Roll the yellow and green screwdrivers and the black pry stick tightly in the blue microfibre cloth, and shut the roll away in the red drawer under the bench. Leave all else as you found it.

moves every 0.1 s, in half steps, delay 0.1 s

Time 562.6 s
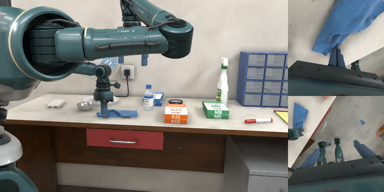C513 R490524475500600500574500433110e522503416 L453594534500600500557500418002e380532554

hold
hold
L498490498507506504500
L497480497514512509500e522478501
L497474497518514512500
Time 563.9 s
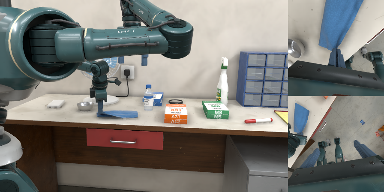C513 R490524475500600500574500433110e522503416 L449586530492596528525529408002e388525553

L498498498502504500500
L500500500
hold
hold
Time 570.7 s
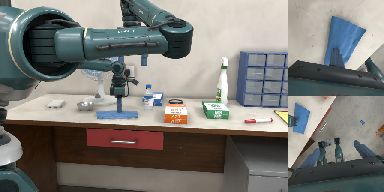C513 R490524475500600500574500433110e522503416 L469590546500600500517500401000e394527550

L495502532
L494502529
L494502529
L496502530
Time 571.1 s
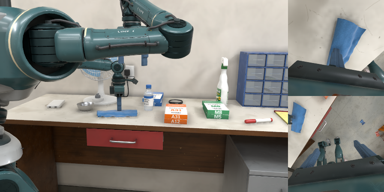C513 R490524475500600500574500433110e522503416 L468590553500600500517500401000e393526550

L496502528
L495502523
L497502516
hold
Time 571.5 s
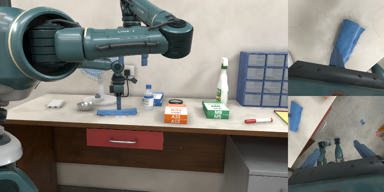C513 R490524475500600500574500433110e522503416 L467590558500600500517500401000e393526551

hold
hold
L500486498
L501472494
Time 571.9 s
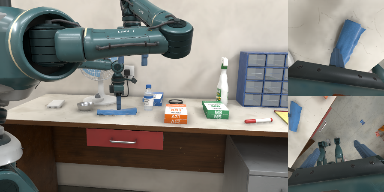C513 R490524475500600500574500433110e522503416 L467590559500600500517500401000e393526551

L504474480
L506488464e504490501
L505504466
L505514479
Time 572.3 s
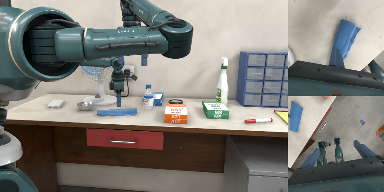C513 R490524475500600500574500433110e522503416 L468586555500600500517500401000e393524551

L503522488
L500522498
L497514514
L495504523
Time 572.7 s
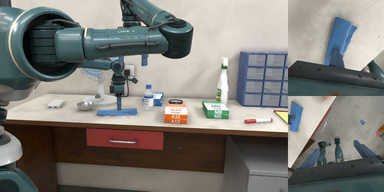C513 R490524475500600500574500433110e522503416 L469590552500600500517500401000e393526550

L494502529
L495504532
L495504532
L494504529
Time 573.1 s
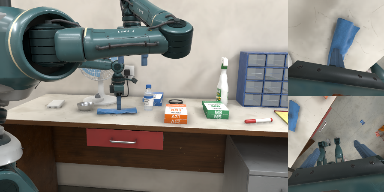C513 R490524475500600500574500433110e522503416 L468590558500600500517500401000e393526551

L494504529
L493504531
L494504529
L494504525
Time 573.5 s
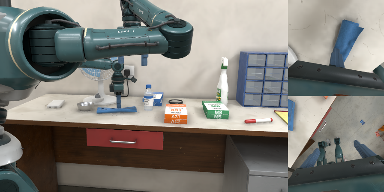C513 R490524475500600500574500433110e522503416 L466590564500600500517500401000e393525551

L499502516
hold
hold
hold
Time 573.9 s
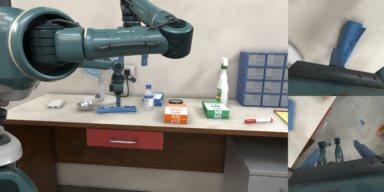C513 R490524475500600500574500433110e522503416 L466590568500600500517500401000e393525551

L500484498
L502470492
L504474474
L505490458
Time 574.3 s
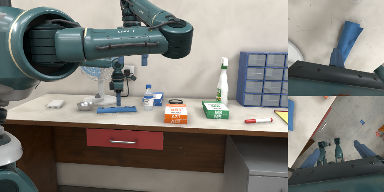C513 R490524475500600500574500433110e522503416 L466587567500600500517500401000e392524551

L507504459
L505514468
L501522484e507504497
L500524498
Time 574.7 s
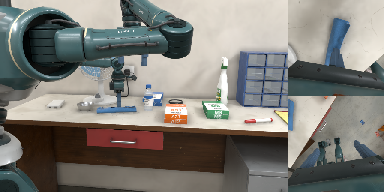C513 R490524475500600500574500433110e522503416 L467587559500600500517500401000e392525551

L497516514
L497506524
L496502530
L496502530
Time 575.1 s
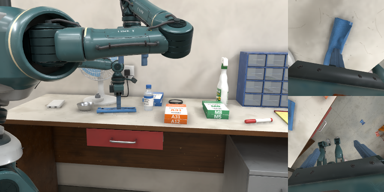C513 R490524475500600500574500433110e522503416 L467590560500600500517500401000e393525551

L493504531
L493504531
L493504531
L494504529
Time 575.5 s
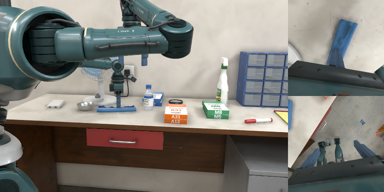C513 R490524475500600500574500433110e522503416 L466590567500600500517500401000e393525551

L494504527
L494502525
L497490516
L500476502
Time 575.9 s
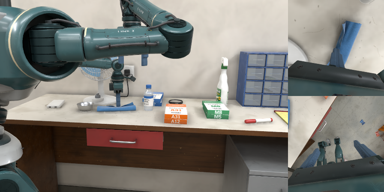C513 R490524475500600500574500433110e522503416 L465590573500600500517500401000e393525551

L503466488
L505468479
L506474475
L503482476
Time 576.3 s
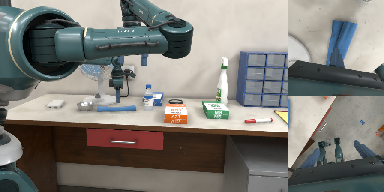C513 R490524475500600500574500433110e522503416 L465584571500600500517500401000e392522552

L501490484
hold
hold
hold
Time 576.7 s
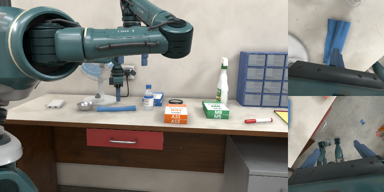C513 R490524475500600500574500433110e522503416 L466581568500600500517500401000e392521552

L503512488
L505524477
L504530474
L502528482
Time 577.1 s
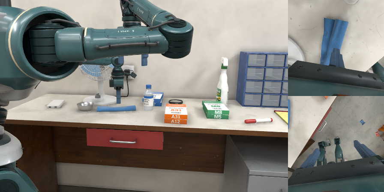C513 R490524475500600500574500433110e522503416 L466585565500600500517500401000e392523552

L502526492e505508497
L500524500e507506497
L497514514e504502499
L494506525502500500500
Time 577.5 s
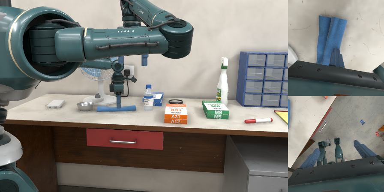C513 R490524475500600500574500433110e522503416 L467590564500600500517500401000e393525551

L494504536
L494504536504500501500
L494504536506500501500
L494504536506500501500
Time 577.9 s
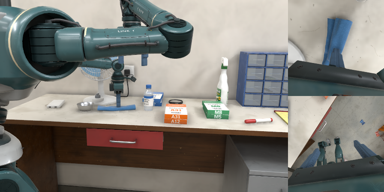C513 R490524475500600500574500433110e522503416 L466590570500600502517502401000e393524551

L495502534508500502500
L493502533510500502500
L493504533510500502500
L495502532508500502500
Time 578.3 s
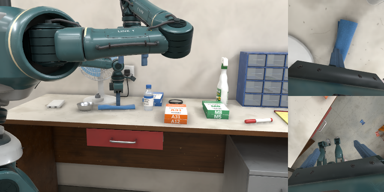C513 R490524475500600500574500433110e522503416 L464590577499600507517507402000e394524551

L496490518
L500476502
L503466484494500499500
L505468468488500497500
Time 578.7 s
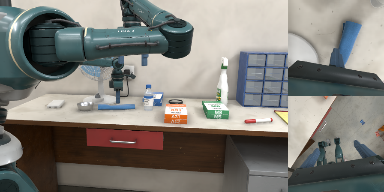C513 R490524476500600500574500433110e522503416 L464586580498599510517510402000e394523551

L506476464486500497500
L504484470486500497500
L504490482
hold
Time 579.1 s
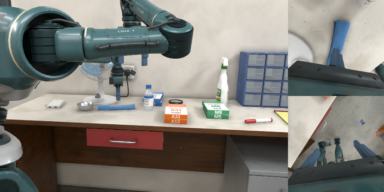C513 R490524475500600500574500433110e522503416 L465582574500600501517501401000e392521552

L500500498
hold
L500504498
L502514490
L502524482
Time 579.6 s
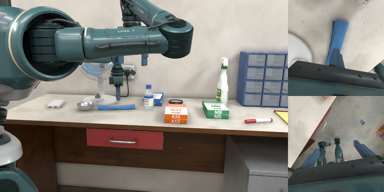C513 R490524475500600500574500433110e522503416 L465582573500600500517500401000e392521552

L502528482e502508498
L501528488
L501524494
L500524500
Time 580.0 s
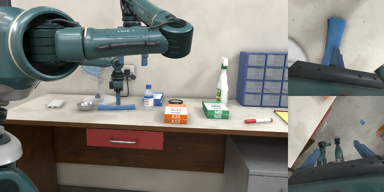C513 R490524475500600500574500433110e522503416 L465587570500600500517500401000e392523551

L499514512502500500500
L497506524506500501500
L496504530508500502500
L495504532510500502500
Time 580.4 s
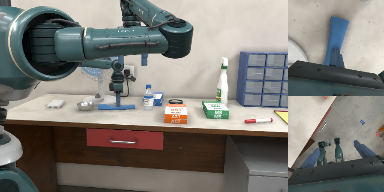C513 R490524475500600500574500433110e522503416 L465590572500600502517502401000e393524551

L496504530510500502500
L494504529508500502500
L494504529508500502500
L496500526508500502500
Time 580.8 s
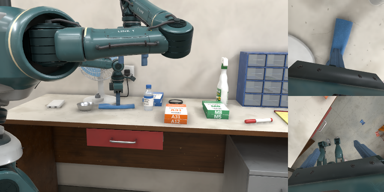C513 R490524475500600500574500433110e522503416 L464590579498600509517509402000e394524551

L499488514
L500474502
L503466484494500499500
L504468470486500497500
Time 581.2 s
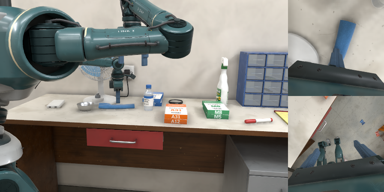C513 R490524475500600500574500433110e522503416 L464586581498599511517511402000e394522551

L505476466484500497500
L504482470486500497500
L504490480490500498500
hold
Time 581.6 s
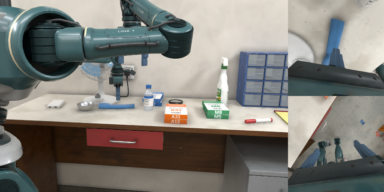C513 R490524475500600500574500433110e522503416 L465581574500600501517501401000e392521552

hold
hold
R508516481e503494468 L500504480502502500526e491494504
R517534461e505490431 L500508455504504499500
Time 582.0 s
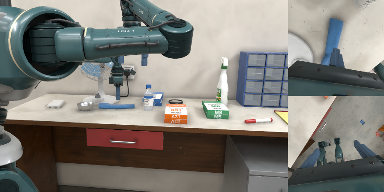C513 R490525475500600500574500433110e522503416 L465581573500600500517500401000e393521552

R528550437e500484398 L501510431507506497500
R534564421e493498384 L501512410507508495500
R538574412 L500514398509510496500
R541578409 L500512389509510496500
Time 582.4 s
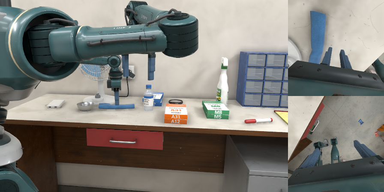C513 R497537461500600500574500433110e522501396 L465584557503600506512505401026e389522554

R541578407 L502504388509510496500
R539576408 L502496388509510496500
R538570412 L504498388510510494500
R534564421 L508506389512512492500
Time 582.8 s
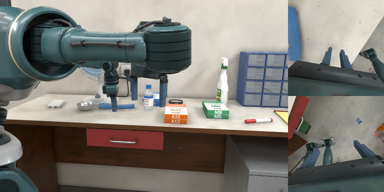C513 R506554441500600500574500433110e514507370 L465584533507599513504513401026e390524552

R525550440 L511522392515514489500
R517534461 L516534397516516485500
R508516481 L516540409514516483500
R503504495 L515538421512516482500e536524467
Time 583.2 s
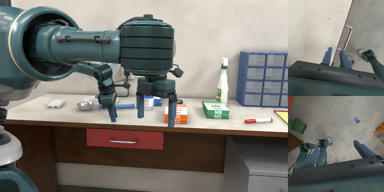C513 R511564430500600500574500433110e504507355 L468590510519596523495524403026e399528546

L511530441509512488500
L507520461506508493500
L504510480503504497500
hold
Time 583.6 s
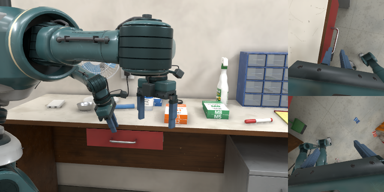C513 R511564429500600500574500433110e503507355 L471596498528592527490531405026e406533540

hold
hold
hold
L508520508
L519540516500502500500
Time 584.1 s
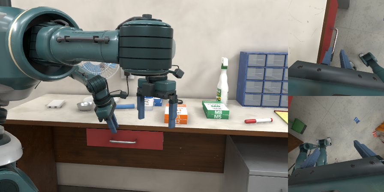C513 R511564429500600500574500433110e504507355 L471596498529592527490531405026e406533540

L522550519
L522550519
L518546518
L515540514
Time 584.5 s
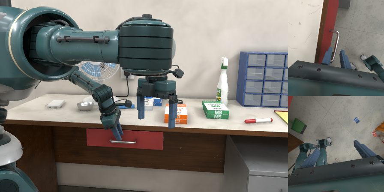C513 R511564429500600500574500433110e504507355 L475605502528592527489531406026e406537538

L512536511
L510530508e501508494
L505518505e503500497
hold
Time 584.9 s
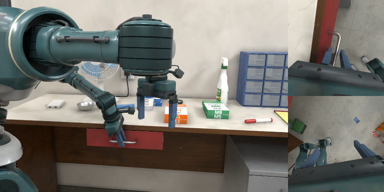C513 R511564429500600500574500433110e504507355 L478614505529592527489531406026e406540536

L500500500
L500500500500500500494
hold
L500498500500500500494
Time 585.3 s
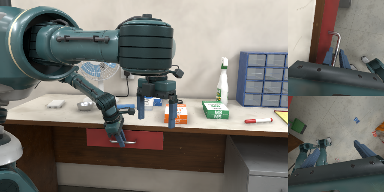C513 R511564429500600500574500433110e504507355 L478614505529592527489531406020e407540535

hold
L500500500500500500494
hold
L500500500500500500497
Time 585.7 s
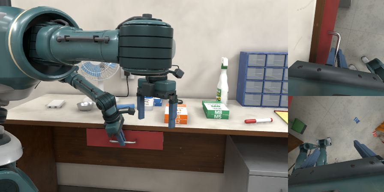C513 R511564429500600500574500433110e504507355 L478614505529592527489531406010e407540535

hold
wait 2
L498500481494500501500
L494500460485500501500
L492500441481500502500
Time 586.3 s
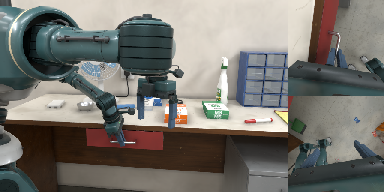C513 R511564429500600500574500433110e504507355 L478614503528593524489528405010e407540535

L491500437479500502500
L492500433477500501500
L492500433477500501500
L490500432477500501500
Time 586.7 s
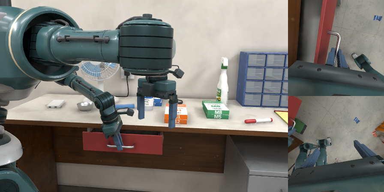C513 R511564429500600500574500433110e504507355 L477614491527596511488515402010e407543533

L492500435477500503500
L490500434477500503500e503514488
L490500434477500501500e503514488
L490502432477500503500
